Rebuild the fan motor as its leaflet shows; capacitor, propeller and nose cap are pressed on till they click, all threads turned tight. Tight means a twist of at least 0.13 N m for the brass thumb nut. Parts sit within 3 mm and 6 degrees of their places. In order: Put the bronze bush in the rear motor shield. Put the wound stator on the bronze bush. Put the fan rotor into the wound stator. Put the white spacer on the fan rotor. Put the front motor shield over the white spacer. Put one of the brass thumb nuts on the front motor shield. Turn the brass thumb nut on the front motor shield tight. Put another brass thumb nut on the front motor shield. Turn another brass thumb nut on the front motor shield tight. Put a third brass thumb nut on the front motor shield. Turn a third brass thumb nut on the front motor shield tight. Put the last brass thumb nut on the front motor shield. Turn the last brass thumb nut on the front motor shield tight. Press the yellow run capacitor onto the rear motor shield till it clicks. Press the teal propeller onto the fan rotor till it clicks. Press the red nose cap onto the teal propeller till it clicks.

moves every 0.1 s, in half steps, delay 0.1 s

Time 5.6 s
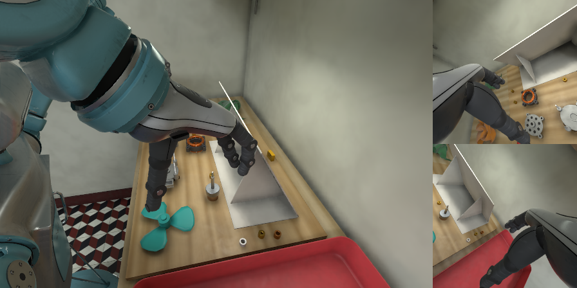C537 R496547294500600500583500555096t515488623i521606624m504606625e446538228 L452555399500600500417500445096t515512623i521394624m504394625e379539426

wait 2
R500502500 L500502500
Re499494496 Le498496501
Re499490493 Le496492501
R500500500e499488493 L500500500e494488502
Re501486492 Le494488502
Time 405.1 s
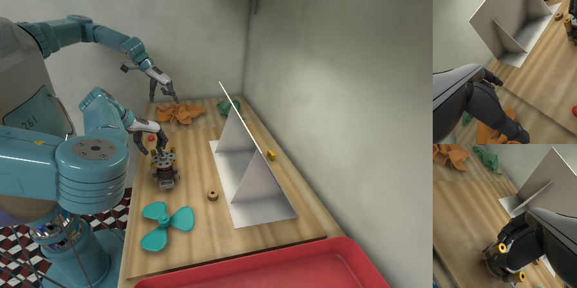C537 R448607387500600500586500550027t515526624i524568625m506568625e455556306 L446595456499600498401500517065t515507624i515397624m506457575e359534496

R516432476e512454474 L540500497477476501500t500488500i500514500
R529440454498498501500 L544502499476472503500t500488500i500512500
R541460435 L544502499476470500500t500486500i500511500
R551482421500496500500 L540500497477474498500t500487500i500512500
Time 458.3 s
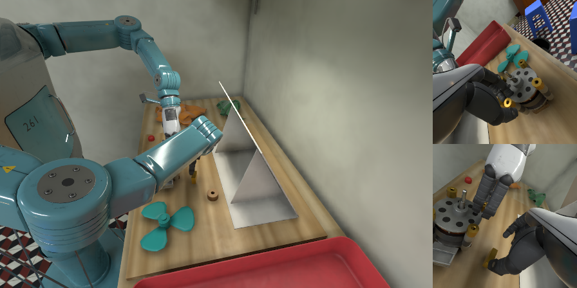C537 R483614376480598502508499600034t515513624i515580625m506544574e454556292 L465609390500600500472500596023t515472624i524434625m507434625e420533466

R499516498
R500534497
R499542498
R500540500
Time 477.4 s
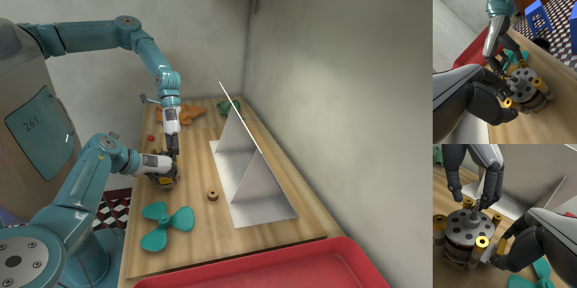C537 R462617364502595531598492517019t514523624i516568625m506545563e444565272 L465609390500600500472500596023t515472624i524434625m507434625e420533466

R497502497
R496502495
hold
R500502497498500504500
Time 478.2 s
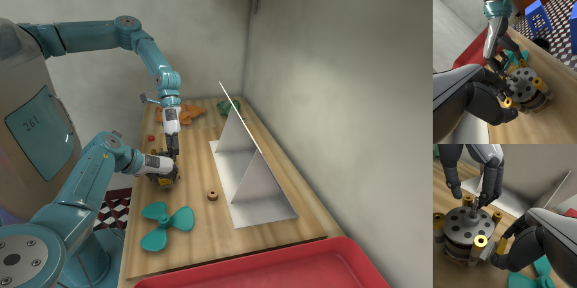C537 R462618363496596529599499517019t515523624i516569625m506545563e445564272 L465609390500600500472500596023t515472624i524434625m507434625e420533466

R501502507483500499500
R500502506482500497500
R500502506486500496500
R500502506493500498500
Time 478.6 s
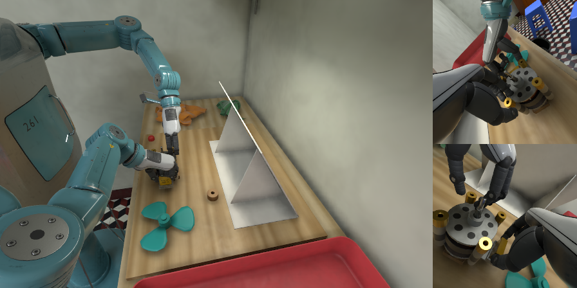C537 R462618364497598517599500517019t515523624i516568625m506545563e448563278 L465609390500600500472500596023t515472624i524434625m507434625e420533466

hold
hold
hold
Rt502521495i502480494 Lt500496500i500504500m500505500
Rt503526493i503475492
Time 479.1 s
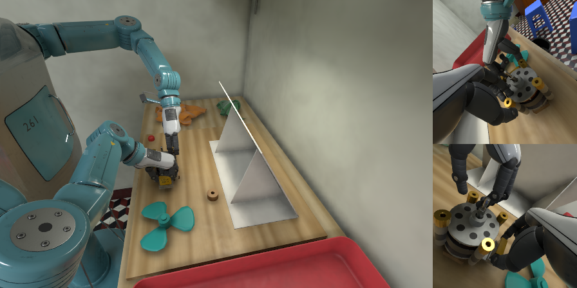C537 R462618365497599515599500517019t515523624i516568625m506545563e449563280 L465609390500600500472500596023t515472624i524434625m507434625e420533466

Rt503527492 Lt500496500i500504500m500505500
Lt500496500i500505500m500505500
Ri503475491 Lm500505500
Lt499499500i500505500m500505500
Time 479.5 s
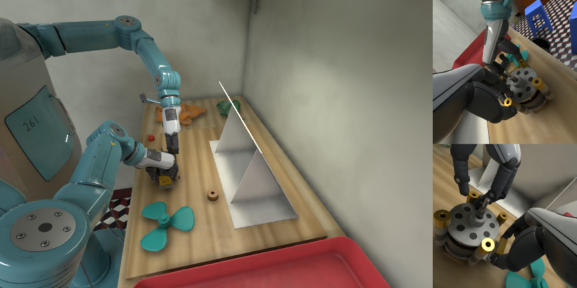C537 R462618365497599515599500517018t515523624i516568625m506545563e449563280 L465609390500600500472500596013t516468624i524440625m507440626e420533466

Lt499501500i499505500m500500499
Lt500490497i499504498m499505497
Lt502480493i498508496m499509495
Lt502479492m499510495
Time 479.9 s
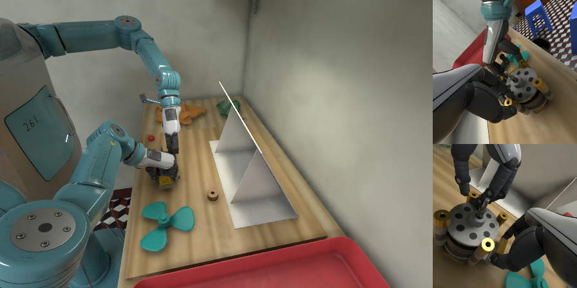C537 R462618365497599516599500517018t515523624i515568625m506545563e449563280 L465609390500600500472500596010t515467624i524442625m506442625e420533466

L500502500t502482494m500508497
L500504500i498508497
L500508500t501483494
L500510500t501480493i498510497m499509496
R502504499 L500512500t502477491i497511496m499510495
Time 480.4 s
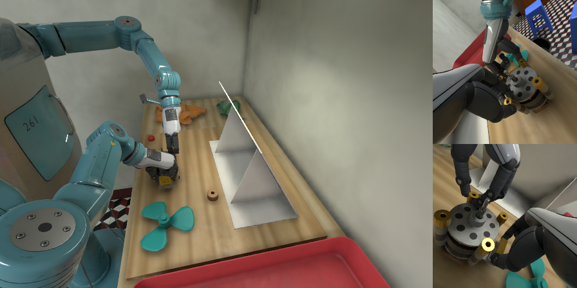C537 R462618365497599516599500517018t515523624i515568625m506545563e449563280 L465609390500600500472500596008t516466624i524442625m506443625e420533466

R502510499 Lt502475490i497512496m499511495
R502514499
R502518499
R502520499498500501500e500502503
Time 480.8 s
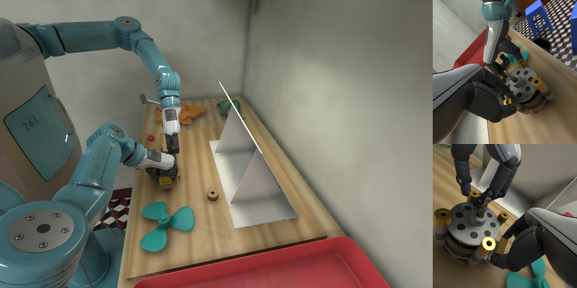C537 R462619365498599516599500517018t515523624i515568625m506545563e448564280 L465609390500600500472500596007t516466624i524443625m505444625e420534466

R502522499
R500524497
hold
hold
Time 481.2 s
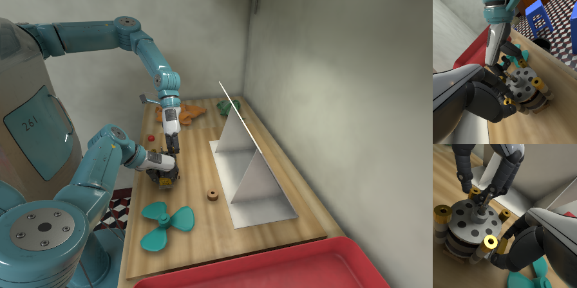C537 R462621365497599516599500517018t515523624i515568625m506545563e448564280 L465609390500600500472500596007t516466624i524443625m505444625e420534466

R500518500
R500512500
R500504500
R500500500 L500508500
L500502500
L500498500t501475489
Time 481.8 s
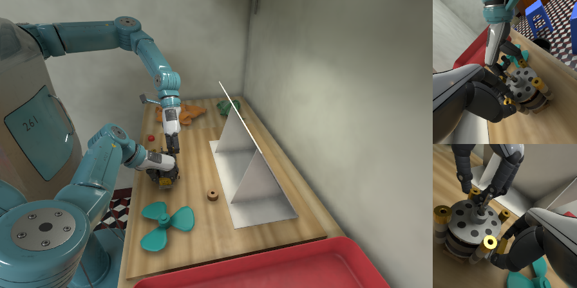C537 R462620365497599515599500517018t515523624i515568625m506545563e448564281 L465609390500600500472500596007t516466624i524443625m505444625e420534466

R500502500
Lt501478491i498511495m501509495
Lt500484494i498509496m501507496
hold
R500500500 Lt500479492i497511496m500509496
R500498500 Lt500477490i497512495m500510495
R500496500 Lt501475490i498513495
R500494500
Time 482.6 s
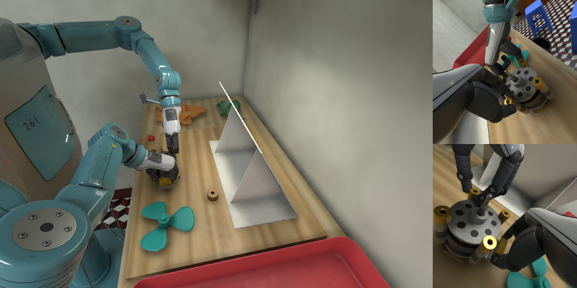C537 R462620365497599515599501517018t515523624i515568625m506545563e448564280 L465609390500600500472500596008t516465624i523442625m506443625e420533466

R500492500
Lt500476490m499511495
hold
hold
R500498500t501514497i502487497 Lt500487496i498506498m500506498
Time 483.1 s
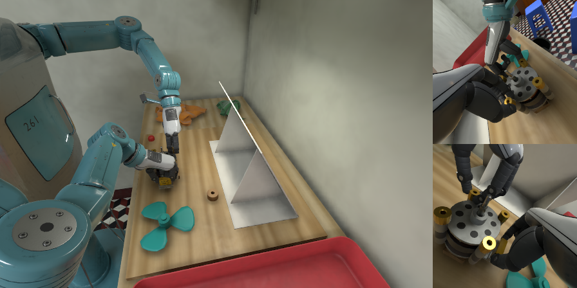C537 R462620365497599515599501517018t515523624i515568625m506545563e449564280 L465609390500600500472500596007t516465624i525443625m506443625e420533466

R500500500t500501500i500499500 Lt501500500i500499500m501500500
Rt500499500i500501500 Lt500501500m500499500
Rt500499500i500501500 L499498498t500501500i500498500m500498500
R500498500t500498500i500502500 L498496501t500501500i500498500m500497500
R502492496500498500500t500498500i500502500 L498492501t500502500i500497500m500497500
R503482476497490500500t500492500i500509500m500499504 L496478511500494500500t499509500i500492500m500489499e492474509
